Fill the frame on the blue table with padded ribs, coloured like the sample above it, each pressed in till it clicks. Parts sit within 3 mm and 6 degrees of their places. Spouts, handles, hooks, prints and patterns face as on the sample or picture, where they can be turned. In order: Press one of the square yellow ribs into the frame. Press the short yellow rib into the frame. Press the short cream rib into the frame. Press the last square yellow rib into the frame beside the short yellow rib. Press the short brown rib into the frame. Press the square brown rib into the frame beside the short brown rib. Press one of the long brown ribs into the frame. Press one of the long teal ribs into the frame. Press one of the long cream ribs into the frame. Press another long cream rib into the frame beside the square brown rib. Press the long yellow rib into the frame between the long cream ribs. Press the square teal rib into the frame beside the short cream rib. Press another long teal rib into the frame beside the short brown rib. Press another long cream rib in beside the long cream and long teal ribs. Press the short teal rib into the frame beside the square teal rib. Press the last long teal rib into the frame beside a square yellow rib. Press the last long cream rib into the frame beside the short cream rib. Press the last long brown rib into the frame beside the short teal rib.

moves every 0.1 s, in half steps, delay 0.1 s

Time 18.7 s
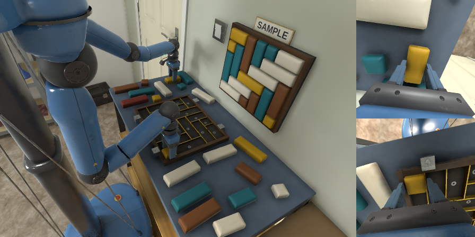C541 R501677394500600500452500588058e442642346 L500679556500600500451500587047e446609498

R503478495505500496500 L501466498500502500500
R508472489506500492510 L500454496500504500500
R517476475504502493500 L503448486500512500500
R528484460503504495500 L508452477499522502500
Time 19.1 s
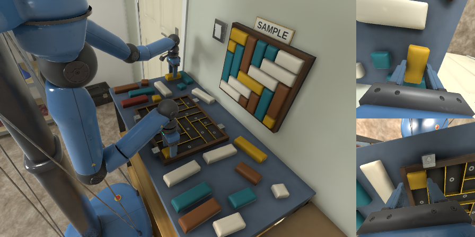C541 R503672391505600503453500588058e440642345 L500670555501600501455500590047e445611496

R539492448 L514466464499530502500
R544498442499502497500 L518482453500536500500
R546500438496504498500 L520494445500538500500
R546500438496504498500 L522498441499536502500
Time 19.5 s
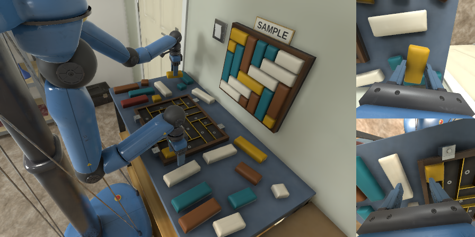C541 R511671381507600504454500589068e439642347 L503665547500600501476499597047e445614493

R548498439 L523500442499536502500
R546500438496502498500 L522500444500538500500
R547500436496504498500 L521500443498538499500
R546500438496504498500 L521500443498536499500
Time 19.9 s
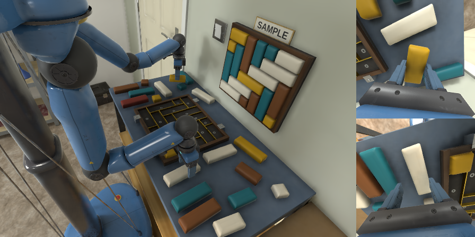C541 R522671365508600502457502590068e445642350 L509665533500600500508500600047e446619484

R546498438498504499500 L521500443500536500500
R546498438498504499500 L522500441500536500500
R546500438497504501500 L523500442500536500500
R548500439 L521500443500538500500
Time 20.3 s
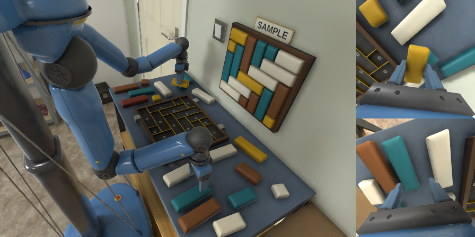C541 R531670353508600501459503591068e451642351 L513665522500600500532500595047e447621479

R548498439497502501500 L521500443500538500500
R546498438497504501500 L522498444500536500500
R546500438498504504500 L521500443500536500500
R546500438500502504500 L521500443500536500500
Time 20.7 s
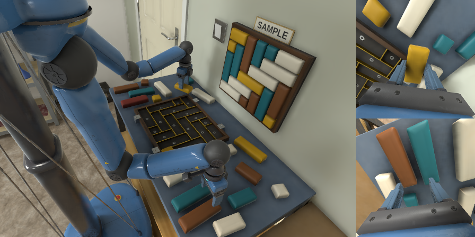C541 R542670340506600499461503592068e462641349 L518665509500600501558499582047e448622473

R546500438500502504500 L521502443499536502500
R545500440499504506500 L522504444497538501500
R539498446499504506500 L520506449498536499500
R532498456500502504500 L515506458500534500500
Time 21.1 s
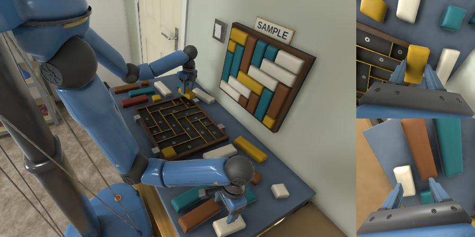C541 R552671326501600500463501593068e475638345 L523666497500600500578500562047e450623468

R522498471 L510504472500526500500
R513498484500502500500 L506502485498516499500
L500500496
L498500499500502500500
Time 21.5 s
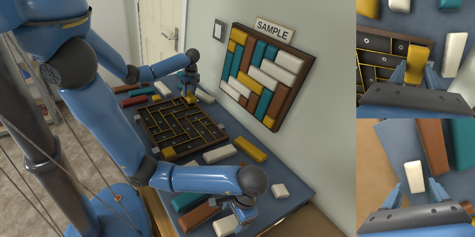C541 R556671321500600500464500593068e482635341 L525667491500600500588500548047e451623465

hold
R500500500
R501502498 L500500500
R499514497 L500506500
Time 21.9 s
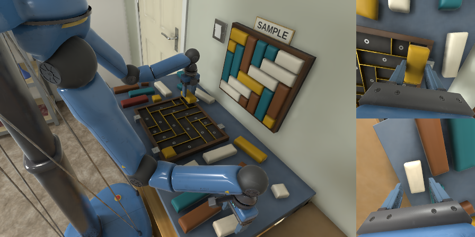C541 R556671321500600500464500593068e482635341 L525667491500600500588500547047e451623465

R497526496 L499516502501500498500
R496536498 L499524502
R498538499 L499528502
R498528499 L500526500
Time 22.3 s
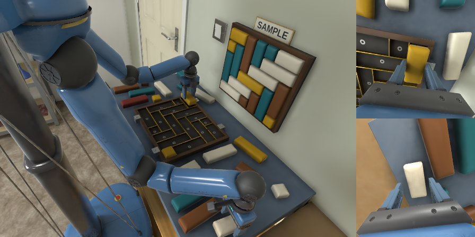C541 R556677320500600500464500593068e481635341 L525671491500600500588500547047e450624465

R498516499501498498460 L500522500
R500506500501498498460 L500516500
R500502500500500500460 L500514500
L498514499
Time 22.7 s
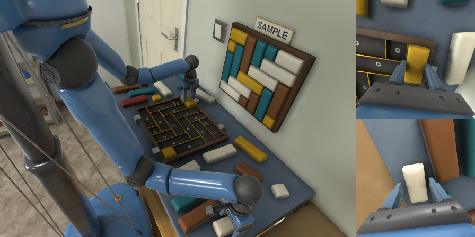C541 R556680320500600500464500593068e480636342 L525676491500600500588500547047e449624465

L498514499
R500498500500500500460 L496528498
R502500501500500500490 L494542499
R504502502500500500490 L493546496
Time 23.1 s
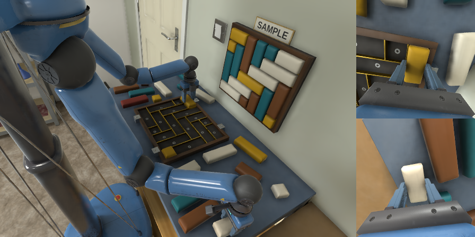C541 R555680320501600500464500593048e480636342 L525677492501600501588498548048e450624465

R504502505499500502490 L495544497499500502510
L496524498
L500502500
L504490502
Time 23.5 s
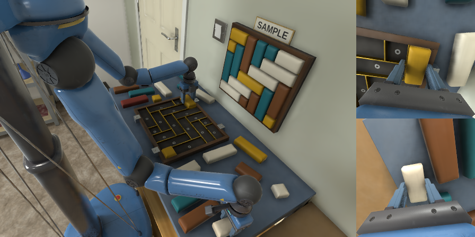C541 R555680320500600500464500593048e480636342 L524677491501600501588499547057e449625464

hold
L499494497
hold
hold
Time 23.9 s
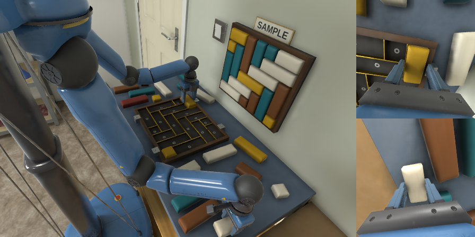C541 R556680320500600500464500593048e480636342 L525676491501600500588499547058e449624465

hold
hold
hold
hold
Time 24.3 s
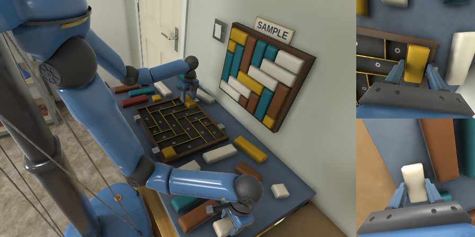C541 R556680320500600500464500593048e480636342 L525676491501600500588499547058e449624465

R500492500 L500494500
R500480500 L497488501
R500464500 L496478500500494500500
R500452504499504497500 L490474502500488500506
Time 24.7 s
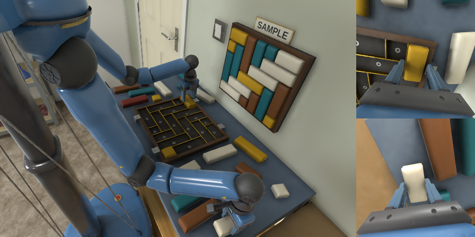C541 R556677320500600500464500593048e480636342 L525674491501600500588499548058e449624465

R498448521499514493500 L482474504500480500500
R496450543498522490500 L472480506500470500500
R497468571500530491500 L463488506501466498500
R499488592503534495500 L458496507501464498500
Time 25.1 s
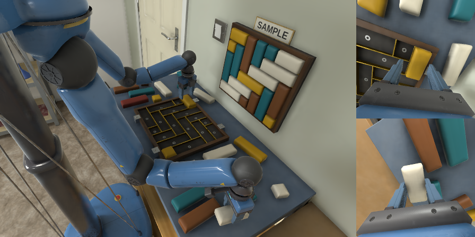C541 R556667327506600498476503597048e480636343 L520669492501600501577499563064e447626465

R498500603505536498500 L455500508500464500500
R501500606505538498500 L458500507500464500500
R502500609505538498500 L458500507500464500500
R502500609506536501500 L456500506501464498500
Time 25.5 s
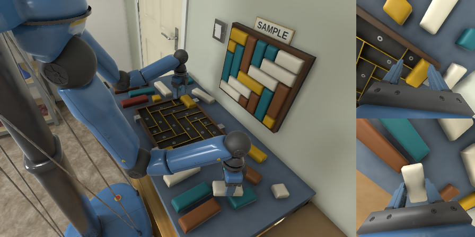C541 R556666353508600499508500600048e477637352 L509669494502600501554498584064e437632463

R500500608505536503500 L456500506501466498500
R500502608505538503500 L456500506498466499500
R500502608504538505500 L456500506498464499500
R502502609503538506500 L455500508501464498500
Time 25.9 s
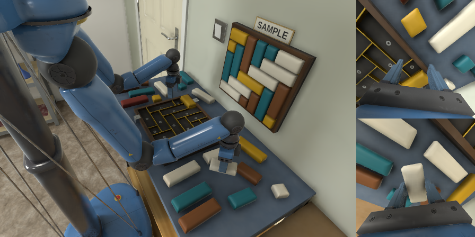C541 R556666374506600500532498595048e479637357 L501669495503600502533498594064e431634462

R503500610501538507500 L455500508501464498500
R503498607501538507500 L456502506498464499500
R501494606500538504500 L458502507498466499500
R500492608501536503500 L456504506499466497500
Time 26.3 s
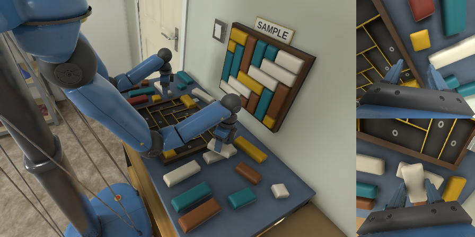C541 R556667398500600500558500582048e485633366 L491669497504600502506498600064e424637460

R500496608502536501500 L456504506499464497500
R501500606501538498500 L456502506499464497500
R500504595501538498500 L461502506501466498500
R499506579503534499500 L469502504500468500500
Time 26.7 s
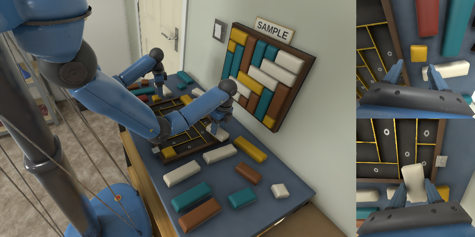C541 R556666422500600499578501562048e491627378 L482670499505600503478498598064e416640457

R502504553503526499500 L478502502498474499500
R501502528500516500500 L488502501498484499500
R501500512500508500500 L496500500
hold
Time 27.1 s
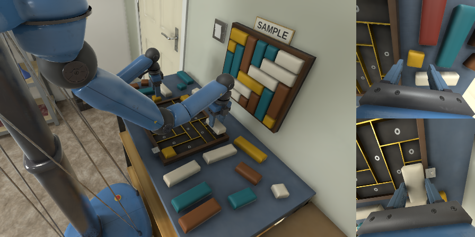C541 R556667432500600499588500548048e493622385 L477671499505600503463499593064e412641456

hold
hold
R499508497 L500514500497500505500
R501518498 L500528500495500509500
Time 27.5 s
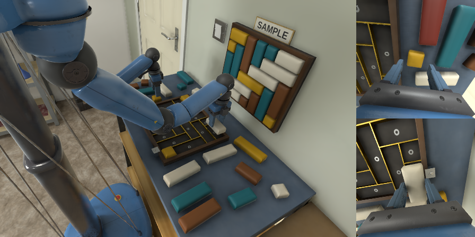C541 R556667432500600500588500548048e493622385 L478671499505600503463499593064e412641456

R501526498 L500536500496500507500
R501528498 L500538500498500504500
R501526498 L498530499499500502500
R498522499 L498516499500500500460
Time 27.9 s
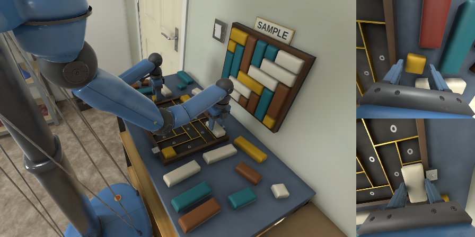C541 R557674432500600500588500548048e493623384 L478679499500600500463500593064e413640456

R498516499 L498506499500500500460
R501516498502500501500 L500500500500500500460
R501514498
R497516496
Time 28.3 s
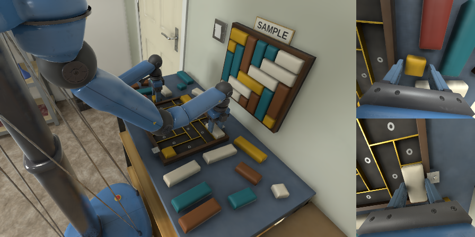C541 R557677432500600501588500548048e493623384 L477680499500600500463500593051e413640456

R496528495 L500500500500500500460
R494542495 L500500500500500500490
R493548492 L503500499500500500490
R493546492499500502510 L506502501499500502490
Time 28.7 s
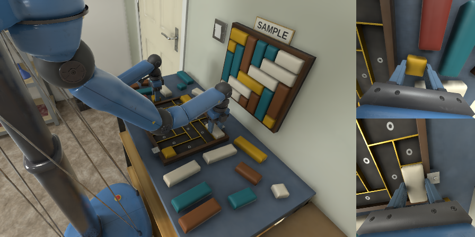C541 R557677432501600501588498548048e493623384 L476680499500600500463500593047e413640456

R497524494
R499504497
R499498497
hold
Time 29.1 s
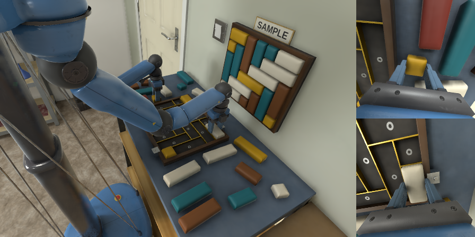C541 R557677432501600501588499548055e492624384 L477680499499600500463500593047e413640456

hold
hold
hold
hold
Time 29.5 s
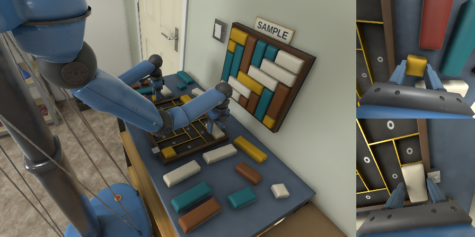C541 R557677432500600500588500548058e492623384 L477680499499600500463500593047e413640456

hold
R500494500 L500492500
R501486498 L500480500501500498500
R504476493500498500500 L501464498503500495500
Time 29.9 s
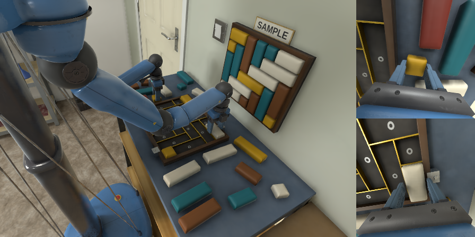C541 R557676432500600500588500548058e492623384 L477679499499600500463500593047e413640456

R507472483500496500513 L501452498506498492500
R517472464500494500500 L507446495508498489500
R528478442500492500500 L518452491506498488500
R537488425500490500500 L533472488504496493500
